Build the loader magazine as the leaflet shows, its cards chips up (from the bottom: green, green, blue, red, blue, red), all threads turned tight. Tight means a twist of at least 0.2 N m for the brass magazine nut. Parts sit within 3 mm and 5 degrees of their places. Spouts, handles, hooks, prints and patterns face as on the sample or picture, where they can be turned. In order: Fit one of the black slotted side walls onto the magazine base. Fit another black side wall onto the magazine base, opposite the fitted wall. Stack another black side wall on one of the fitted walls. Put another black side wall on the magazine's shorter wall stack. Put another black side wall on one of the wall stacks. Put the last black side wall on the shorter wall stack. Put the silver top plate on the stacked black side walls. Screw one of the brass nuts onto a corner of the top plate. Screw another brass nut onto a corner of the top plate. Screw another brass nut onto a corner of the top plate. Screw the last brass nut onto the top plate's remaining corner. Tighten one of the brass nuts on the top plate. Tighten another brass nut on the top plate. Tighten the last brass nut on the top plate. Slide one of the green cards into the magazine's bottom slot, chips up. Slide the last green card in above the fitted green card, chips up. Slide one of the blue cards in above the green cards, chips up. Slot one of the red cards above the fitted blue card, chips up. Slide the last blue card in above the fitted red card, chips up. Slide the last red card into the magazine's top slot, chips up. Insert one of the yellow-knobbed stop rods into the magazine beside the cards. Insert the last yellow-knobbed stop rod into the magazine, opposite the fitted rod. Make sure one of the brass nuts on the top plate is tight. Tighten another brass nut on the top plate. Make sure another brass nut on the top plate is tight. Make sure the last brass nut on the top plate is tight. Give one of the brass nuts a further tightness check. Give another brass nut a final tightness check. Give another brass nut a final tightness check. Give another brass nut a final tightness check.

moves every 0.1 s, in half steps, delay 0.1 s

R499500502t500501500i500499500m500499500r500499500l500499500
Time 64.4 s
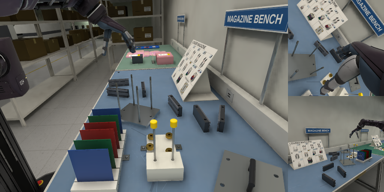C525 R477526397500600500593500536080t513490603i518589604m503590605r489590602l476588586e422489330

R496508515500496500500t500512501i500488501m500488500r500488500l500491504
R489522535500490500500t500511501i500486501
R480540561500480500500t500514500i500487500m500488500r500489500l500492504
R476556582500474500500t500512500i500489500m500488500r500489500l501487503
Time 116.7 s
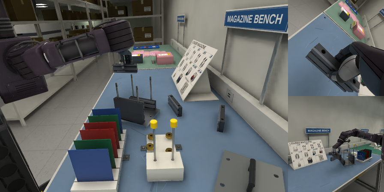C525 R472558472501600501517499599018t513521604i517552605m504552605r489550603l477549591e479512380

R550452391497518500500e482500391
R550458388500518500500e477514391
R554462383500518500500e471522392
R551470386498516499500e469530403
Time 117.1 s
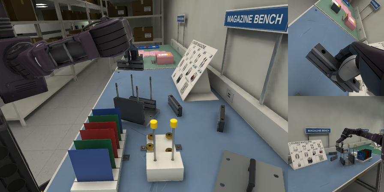C525 R481549451500600501528499596018t513521604i517552605m504552605r489550603l477549591e475513359

R552478392497516500500e467530415
R541492414497512500500
R528508442500508500500
R513514469498504499500
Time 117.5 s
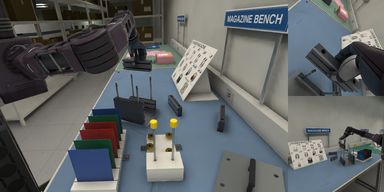C525 R490546432500600500537499593018t513521604i517552605m504552605r489550603l477549591e470518346

R505510488
hold
R499500502
hold
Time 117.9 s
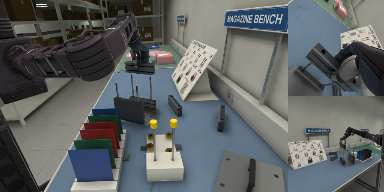C525 R492548430501600500538500593018t513521604i517552605m504552605r489550603l477549591e469519345

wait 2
R499500502500502500500i501495499r500498499l499500500
R499506502
R499510502499502502500
R499512502
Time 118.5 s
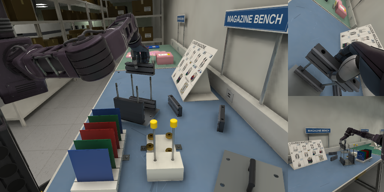C525 R492549430500600500539500592018t513521604i518552606m504552605r489550602l476549591e469520345

R500510503
R499512502
R499512502
R499512502
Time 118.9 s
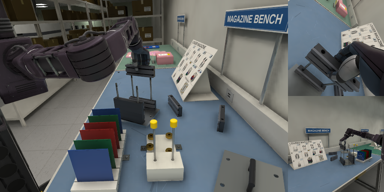C525 R492552430500600499539501592018t513521604i518552606m504552605r489550602l476549591e469520345

R499510502
R497510500
hold
hold
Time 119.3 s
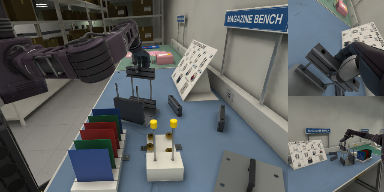C525 R492554430500600499539501592018t513521604i518552606m504552605r489550602l476549591e469521344

hold
R497518503
R499540502
R497562500
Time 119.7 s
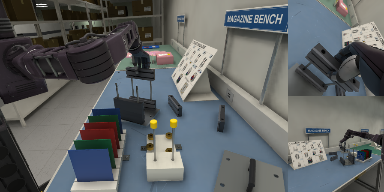C525 R492557430500600499539501592018t513521604i518552606m504552605r489550602l476549591e469522344

R497570500
R499574502
R499574502
R497566500
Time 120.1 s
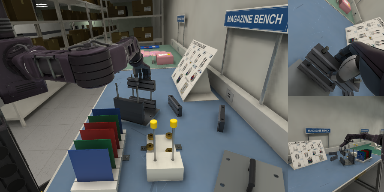C525 R492571430500600499539501592018t513521604i518552606m504552605r489550602l476549591e469525344

R497558500
R497542500
R499528502
R499512502
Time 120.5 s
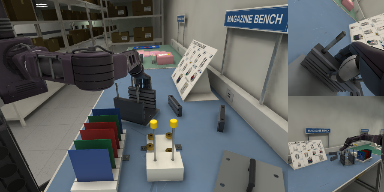C525 R492580430500600499539501592018t513521604i518552606m504552605r489550602l476549591e469527344

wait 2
R497500500t499505499i499496499l501499500
Rt500502500i500499500r500499500l500499500
Rt500499500i500501500m500501500r500501500l500501500
Rt500497500i501503500m500504500r500504500l500502500
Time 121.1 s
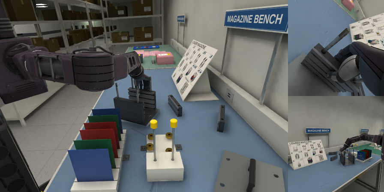C525 R492581430500600499539500592020t513520605i518553606m504552605r489550602l476549592e469527344

Rt500495500i500505500m500506500r500505500l500506500
Ri500508500m500507500r500509500l500509500
Rt500501500i499506500l500510500
Rt500502500i499503500l500508500
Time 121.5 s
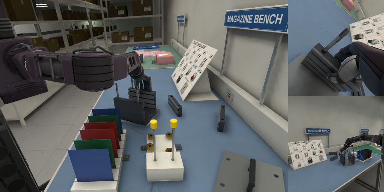C525 R492581430500600499539501592031t513516605i518560606m504559605r489559602l476558592e469527344

hold
Rt500501500
R499494502
R499474502l501500500
R499446502
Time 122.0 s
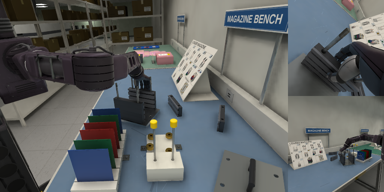C525 R492580430500600499539501592029t513518605i517561606m504560605r489560602l476562592e469527344

R496414502
R499390502500502500500e497474500
R506378500500504500500e500468506
R521380500498512499500
